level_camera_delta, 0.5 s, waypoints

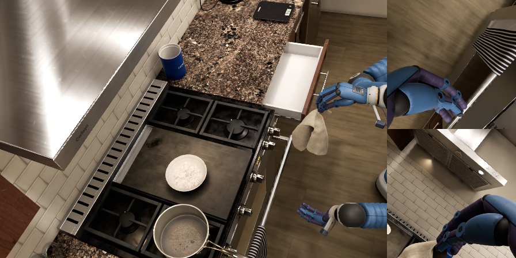R 274 1029 810, -71 69 15, -64 -72 28, 0, tips 14 32 145, 21 40 142, 6 45 143, -10 39 136. L 192 1392 601, -75 29 59, -27 -96 11, 0, tips 14 -45 142, 26 -48 144, 4 -50 145, -10 -46 138. Camera 2310, -14 79 60, 99 17 0

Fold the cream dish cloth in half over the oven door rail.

R500500500t503527496i498487492m499490495r500500500 L500500500500500500500t498512498i499502500m500503499
